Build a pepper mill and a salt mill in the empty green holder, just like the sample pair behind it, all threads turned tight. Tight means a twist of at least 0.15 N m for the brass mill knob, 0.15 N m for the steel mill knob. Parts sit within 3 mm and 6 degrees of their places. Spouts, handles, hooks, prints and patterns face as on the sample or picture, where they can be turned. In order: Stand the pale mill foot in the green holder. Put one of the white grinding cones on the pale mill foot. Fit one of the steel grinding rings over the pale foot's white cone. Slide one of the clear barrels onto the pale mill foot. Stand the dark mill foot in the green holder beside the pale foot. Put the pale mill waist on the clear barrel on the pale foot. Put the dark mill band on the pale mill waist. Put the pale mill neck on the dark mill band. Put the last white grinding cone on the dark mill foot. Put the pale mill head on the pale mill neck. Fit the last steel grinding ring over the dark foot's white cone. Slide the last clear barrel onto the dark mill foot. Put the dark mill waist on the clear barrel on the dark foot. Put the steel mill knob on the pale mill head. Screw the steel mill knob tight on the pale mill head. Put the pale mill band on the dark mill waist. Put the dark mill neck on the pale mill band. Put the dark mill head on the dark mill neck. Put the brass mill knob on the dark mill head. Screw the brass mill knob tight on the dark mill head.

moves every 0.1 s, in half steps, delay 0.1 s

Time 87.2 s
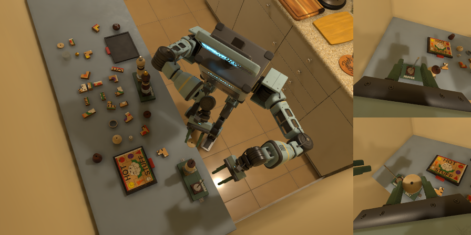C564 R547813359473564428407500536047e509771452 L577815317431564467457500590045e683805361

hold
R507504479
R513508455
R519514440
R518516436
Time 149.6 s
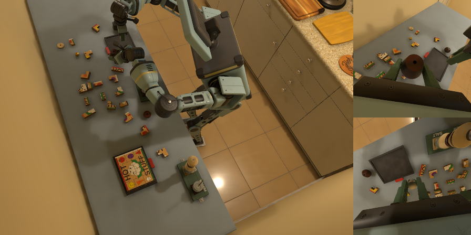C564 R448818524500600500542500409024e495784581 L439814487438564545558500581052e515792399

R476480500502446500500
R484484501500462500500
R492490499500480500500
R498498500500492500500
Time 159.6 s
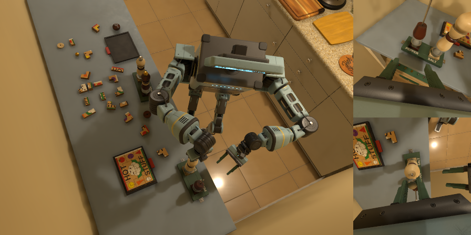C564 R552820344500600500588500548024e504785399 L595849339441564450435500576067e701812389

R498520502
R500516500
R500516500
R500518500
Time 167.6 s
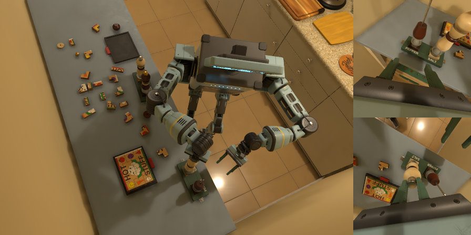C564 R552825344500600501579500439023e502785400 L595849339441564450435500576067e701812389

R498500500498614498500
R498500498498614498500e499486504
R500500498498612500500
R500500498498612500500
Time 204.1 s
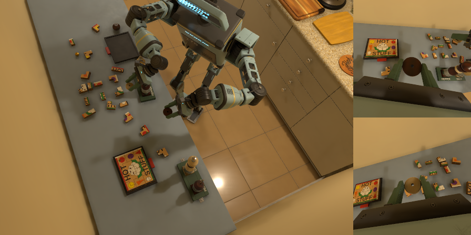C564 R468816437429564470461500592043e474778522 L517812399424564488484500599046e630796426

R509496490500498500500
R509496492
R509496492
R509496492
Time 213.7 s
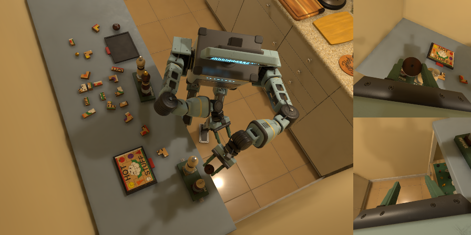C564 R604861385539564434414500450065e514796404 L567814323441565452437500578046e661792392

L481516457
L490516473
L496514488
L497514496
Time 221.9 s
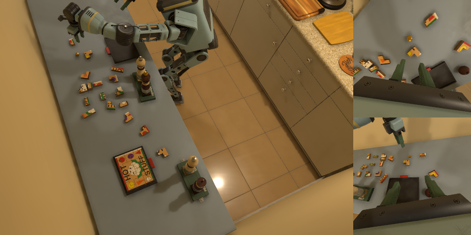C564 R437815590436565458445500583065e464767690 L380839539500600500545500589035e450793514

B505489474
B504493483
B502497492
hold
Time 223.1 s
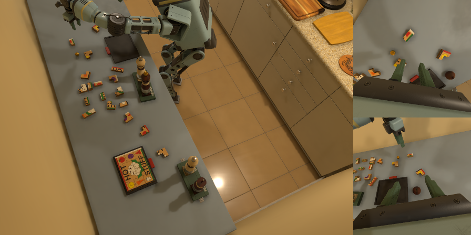C564 R434815602433565463451500587065e467767698 L374840555500600500552500586035e444793523

R500584498e474540488 L490558441
R502610498e466556481 L486572425
R504626499e461578482 L487578419500498500500
R504628499e462588480 L488568429
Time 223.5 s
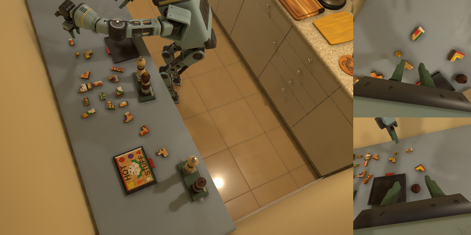C564 R435835602434565463451500587065e460780695 L372853541500600500551500586035e445801516

R504616499e470580481 L492546453e500518490
R504592499500498502500e479566485 L496524474e499510496
R504560499e489544492 L498508490e500508498
R502532500e495524493
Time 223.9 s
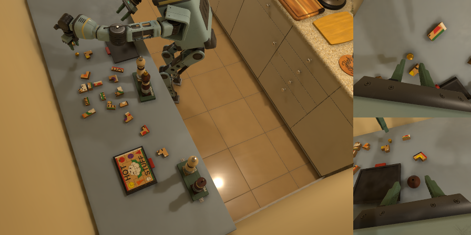C564 R435859602433564462450500587065e455795691 L371862532500600500551500586035e445804515

R500512500 L500500500
R500504500
L500500500
hold
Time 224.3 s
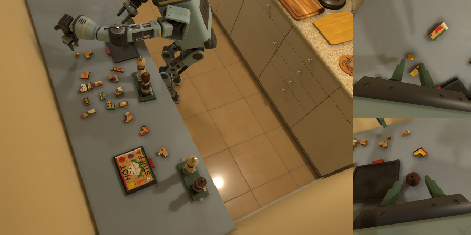C564 R435861602433564462451500587065e455796691 L371862532500600500551500586035e445804514

hold
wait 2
R484514490498500500500 L500520500
R469532483 L500542498
R462552478e492538477 L501562494
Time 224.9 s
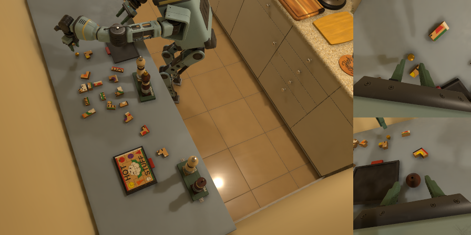C564 R432864600433564462451500587065e454799690 L371866532500600500551500586035e445806514

R464562478e492540475 L501566494
R475554486 L501556496
R489538494 L500538500
R496518499 L500516502
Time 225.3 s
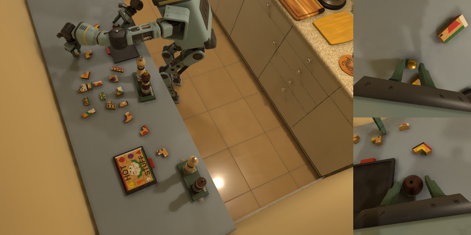C564 R426876596433564462451500587065e453807686 L371878531500600500551500586035e445812515

hold
L500500500500498500500
R500500500500500500482 L500502500500498500476
hold
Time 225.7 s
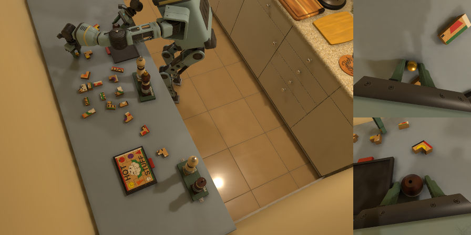C564 R426877596433564462451500587065e453808686 L371879531500600500550500587027e445812515

hold
hold
hold
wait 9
R498474500500502500500 L502474502
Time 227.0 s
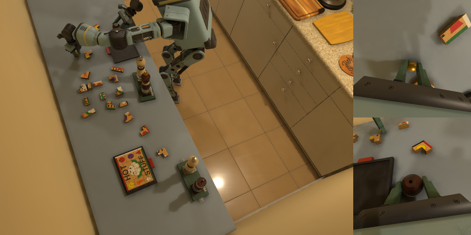C564 R426877596433564462451500587052e453808686 L371879531500600500550500587023e445812515

R494444503500506500500e502456500 L509446503
R483422509500520500500e503442491 L528426512
R470412515500534500500e504442485 L550418520
R461398521500542500500e507438479 L563410526
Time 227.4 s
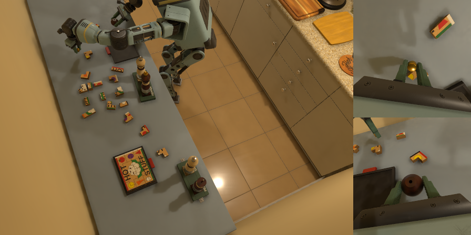C564 R422861598429564472464500593052e453797684 L377864534499600500550501587023e449804507

R457390523500548500500e508438474 L569406527
R454386526500552500500 L574402530
R456386526500552502500 L574400530
R458386525500552502500e516442459 L574400530500500498500
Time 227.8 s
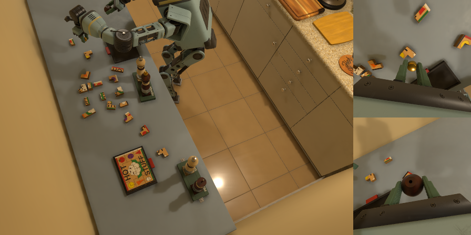C564 R413837604424564500501500600052e455785679 L392843540499600500550501587023e456795498

R461392523500548500500e517446457 L572402531
R467406520500542500500e516458461 L570404531e521456491
R476430516500532502500 L566410530e516456497
R486456510500518502500 L552428522
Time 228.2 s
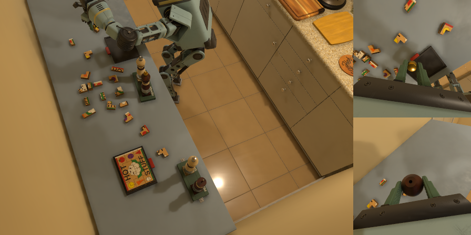C564 R406817608428565524531500595052e459775670 L407823547499600500550501587023e461786495

R492480503500508502500 L537450516
R494494501 L522470509500500498500
R498498500500502500500 L511482506
hold
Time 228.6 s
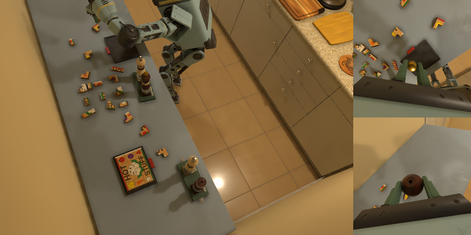C564 R404814609428564527535500594052e459774669 L413815549500600500550500587023e462783495

R500500500
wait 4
B499502504
B499505511
B498508519
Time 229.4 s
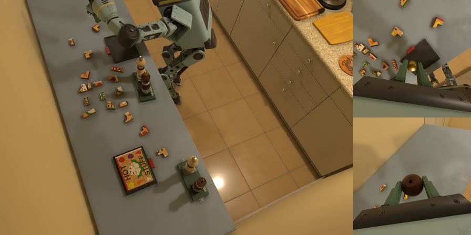C564 R404814608428565526535500594052e459774667 L413815548500600500549500587023e464783493

B497512527
B495516534
B494519541
B493521549
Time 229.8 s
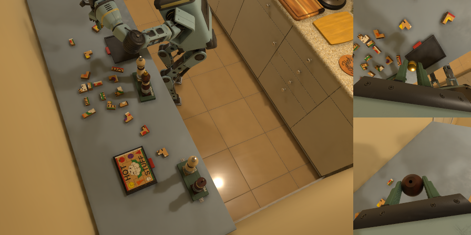C564 R406814589426565520526500597052e455774651 L420815531500600500541500591023e477783479

B493523555
B492526560
B491529564
B490530569
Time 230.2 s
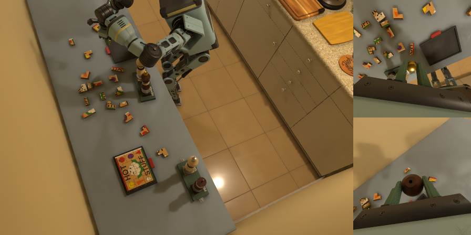C564 R414814555424565507509500600052e451774623 L438815499500600500525500597023e504783458

B489532574
B488533577
B488535579
B488536582
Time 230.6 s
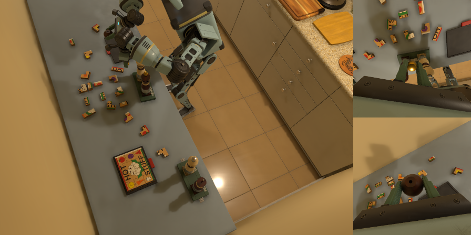C564 R434814512424565490487500599052e454774586 L469815464500600500503500600023e544783438

B488536583
B488535582
B488535581
B488535581
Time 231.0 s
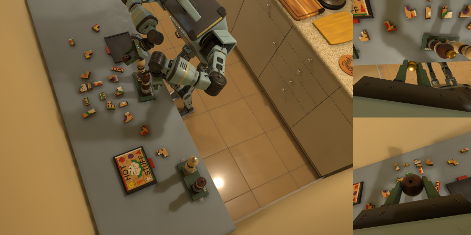C564 R466814471429565471462500593052e467774548 L513815433500600500478500597023e591783427

B488534579
B489533576
B490532572
B490530569
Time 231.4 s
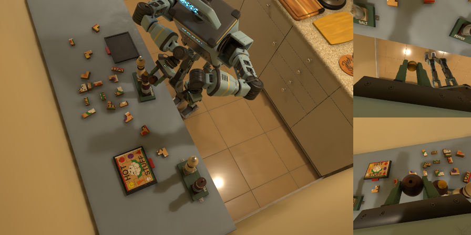C564 R505814442438565455441500581052e488774517 L559815416500600500455500589023e636783428

B491528564
B492525558
B493523552
B494520546
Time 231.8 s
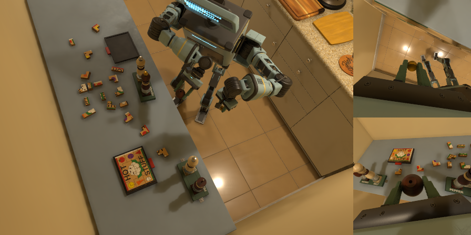C564 R540814425448564444427500568052e508774497 L598815410500600500439500579023e670783436

B495517539
B496514532
B497511524
B498507516
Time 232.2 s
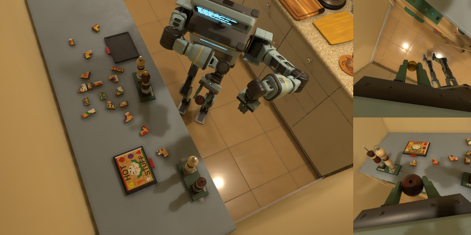C564 R562814419454564439420500560052e521774487 L622815410500600500430500572023e688783444

B499504508
B501502502
B507504500
B516508500
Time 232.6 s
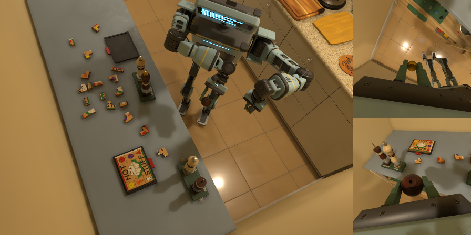C564 R567814418456564438418500558052e523774485 L626815410500600500429500570023e691783443

B525513500
B533518500
B540522500
B547525500
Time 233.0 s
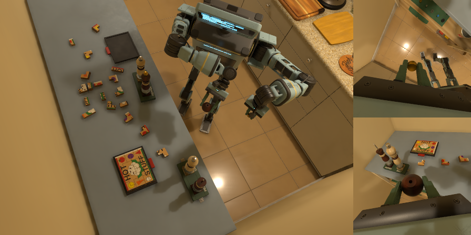C564 R568814404456564438418500558052e525774470 L628815397500600500429500570023e693783428

B552527500
B555529500
B557531500
B559532500
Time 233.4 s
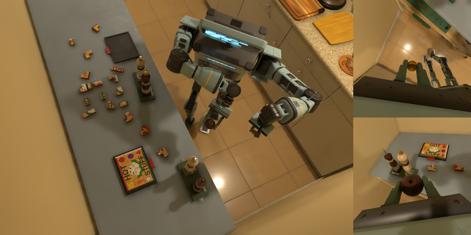C564 R571814378456565438418500558052e528774443 L631815371500600500429500570023e696783401

B561532500
B560532500
B557530500
B554529500
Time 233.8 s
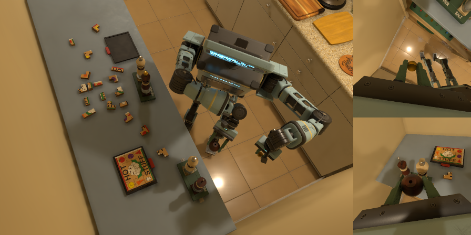C564 R575814348456565438419500558052e532774413 L635815341500600500429500570023e700783372

B550527500
B545524500
B538520500
B531516500
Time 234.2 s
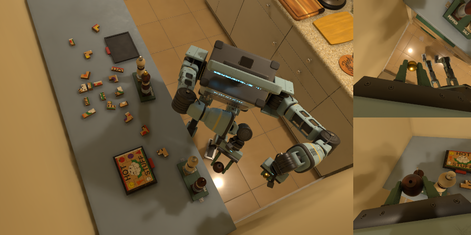C564 R578815324456565438418500558052e535774391 L638815317500600500429500570023e703783349

B523512500
B515508500
B507504500
hold
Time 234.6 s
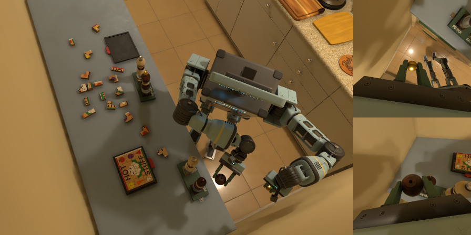C564 R580814314456565438419500558052e536774382 L639815307500600500429500570023e704783341

hold
hold
hold
hold
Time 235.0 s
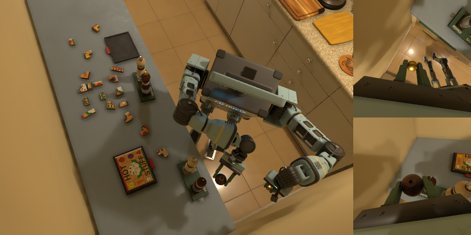C564 R580814315456564438418500558052e536774383 L639815308500600500429500570023e704783341

hold
hold
hold
hold
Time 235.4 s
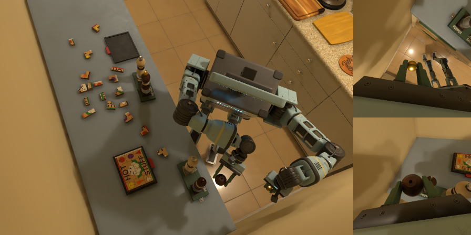C564 R580814314456564438418500558052e536774383 L639815307500600500429500570023e704783341

hold
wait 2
R476504504
R450508506
R430512507
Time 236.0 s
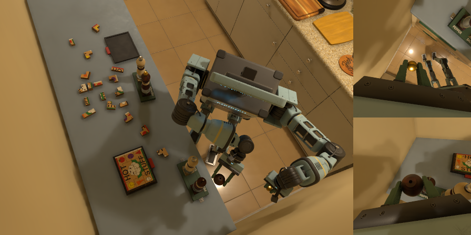C564 R575815315456564438418500558052e531774384 L640815307500600500429500570023e704783341

R426514508502500500500
R442516507
R466516506
R486516502
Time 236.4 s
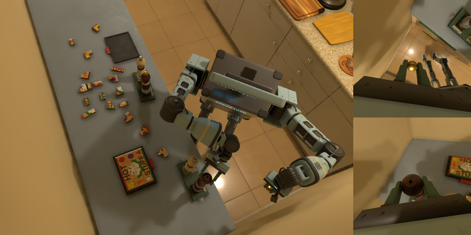C564 R562818317456565438418500558052e519776387 L639815307500600500429500570023e704783341

R496514501
R500514500
R500514500
R500516500
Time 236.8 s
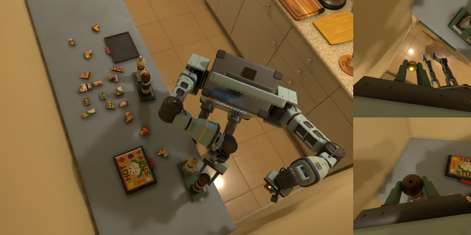C564 R562822317456565438418500558052e519778386 L639815307500600500429500570023e704783341

R500516500
R500510500
hold
hold
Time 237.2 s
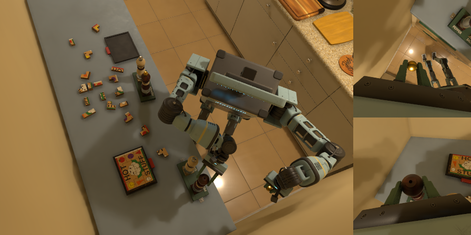C564 R562824317456565438418500558052e519779386 L639815307500600500429500570023e704783341

R500518500
R500536500
R500542500
R500532498
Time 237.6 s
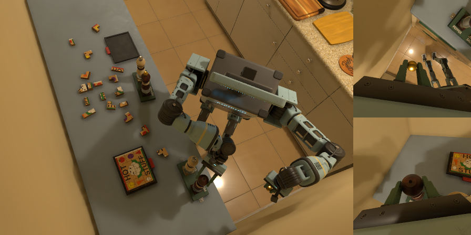C564 R562830317456565438419500558052e519782385 L639815307500600500429500570023e704783341

R500526500e502504498
R500518500500500500515e502504498
R500508500e500506498
R500504500e500500500
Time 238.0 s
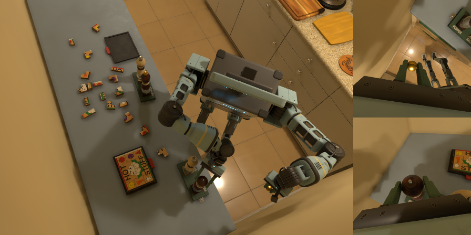C564 R562834317456565438418500558068e519784384 L639815307500600500429500570023e704783341

Re502498500
hold
hold
hold
R513488518 L492500501500492500500
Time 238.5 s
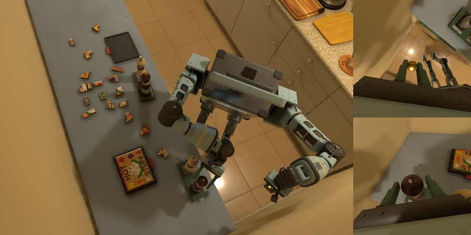C564 R562834317456565438419500558067e519783384 L639815307500600500429500570023e704783341

R529476542 L480500503500484500500
R550470567 L461500507500468500500
R561476585e537460502 L441500510500452500500
R557486590e551432512 L425500510500438500500
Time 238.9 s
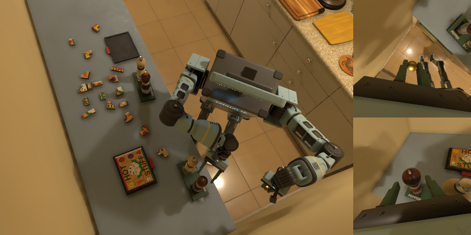C564 R570829328456565438418500558067e524778384 L633815308500600500417500556023e698781339

R544496584e547434517 L417498512498428500500
R515500577e519458515 L411498513498424500500
R483504570 L411502511500426500500
R458500554 L407500511500424500500
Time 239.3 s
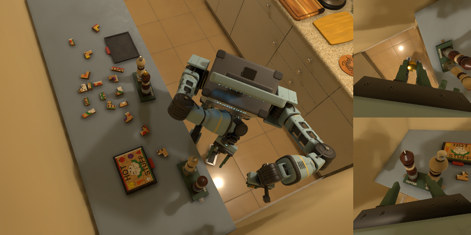C564 R577828345456564438418500558067e528768388 L615815311500600500400500506023e682776337

R443502536 L409502513500424500500
R425500514 L411498513498424500500
R412500496 L411500513498424500500
R426500492 L411500513498424500500
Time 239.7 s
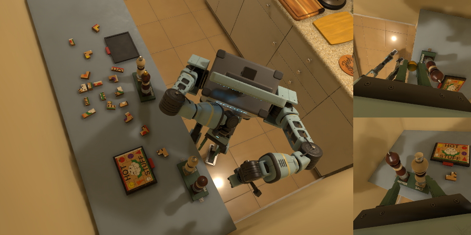C564 R563828352456565438418500558067e512768395 L595815313500600500413500451023e664772337

R450500492e458500529 L411500511500424500500
R477498496 L411500511500424502500
L415500512498426502500
L423500511498434500500
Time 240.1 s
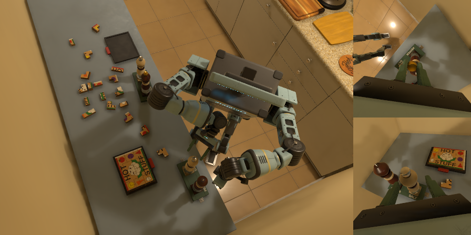C564 R553828350456565438418500558067e506768399 L575815316500600501454501411023e644771342

L435500509500446500500
L459500507500464500500
L480500503498482500500
L490500500498490500500
